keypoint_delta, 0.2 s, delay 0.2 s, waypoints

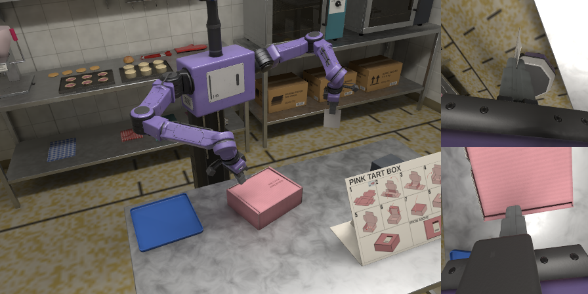R 26 827 1061, 27 94 21, 59 1 -80, 0. L 483 784 1498, 9 97 22, -34 24 -91, 0. Base. Camera 1838, -4 54 84, 100 7 0

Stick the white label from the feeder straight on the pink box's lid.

R509499489499501498499501498 L399504435526498490537499470 B499500500
